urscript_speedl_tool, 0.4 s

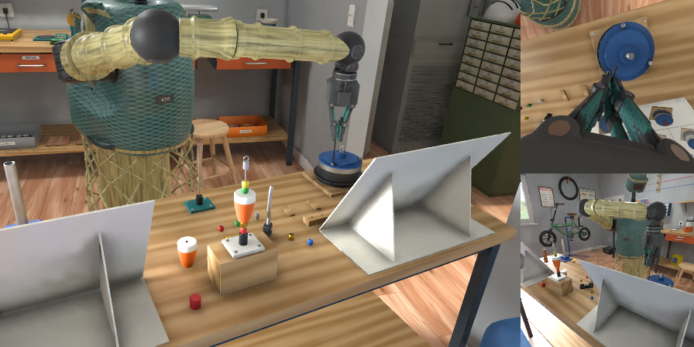R 236 429 1162, 0 100 1, 100 0 -4, 3. Camera 613, 2 44 90, 100 -5 0

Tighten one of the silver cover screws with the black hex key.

speedl(in_tool([0.006, -0.020, 0.002, -0.01, 0.00, 1.78]), a=5)
rq_move(255)
